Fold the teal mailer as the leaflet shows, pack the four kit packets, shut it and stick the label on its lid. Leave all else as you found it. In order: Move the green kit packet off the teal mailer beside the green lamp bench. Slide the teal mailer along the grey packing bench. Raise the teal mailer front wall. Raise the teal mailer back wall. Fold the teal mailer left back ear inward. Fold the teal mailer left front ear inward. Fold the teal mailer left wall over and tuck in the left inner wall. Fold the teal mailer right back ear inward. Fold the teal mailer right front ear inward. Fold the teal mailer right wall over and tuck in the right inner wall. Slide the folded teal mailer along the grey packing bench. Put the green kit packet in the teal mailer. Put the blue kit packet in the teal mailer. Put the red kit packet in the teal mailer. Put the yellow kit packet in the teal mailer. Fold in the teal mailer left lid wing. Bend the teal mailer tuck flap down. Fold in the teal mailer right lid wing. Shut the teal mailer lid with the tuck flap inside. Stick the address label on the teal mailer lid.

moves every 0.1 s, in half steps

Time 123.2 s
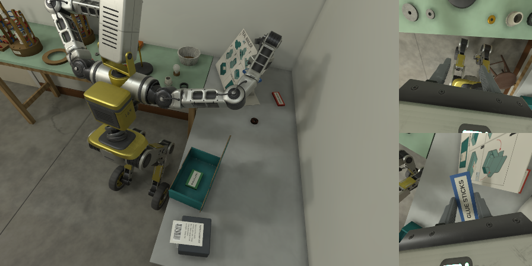C552 R573665477487597520585500553038e545648414 L413670505500600500593500462063e342616517

R404522568502484503500
R400536559502490503500
R399544550503494501500
R397550539503496501500
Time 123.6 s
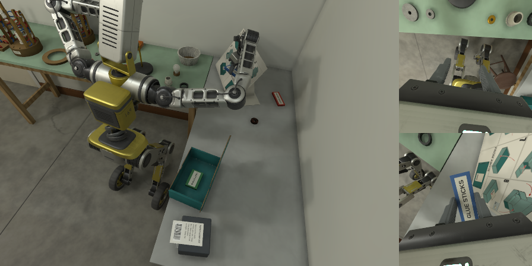C552 R551672490485597520580500560038e546650415 L413670505500600500593500462063e342616517

R396554530
R397556520
R394554513501500502500e499500498
R393554506
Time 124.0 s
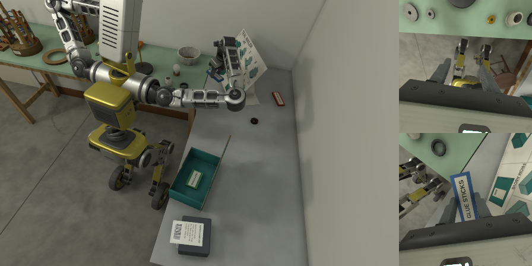C552 R529684495485597520579500561038e546651415 L413670505500600500593500463063e342616517

R402548503501500502500
R443530500
R481510500501500502500
R498500501
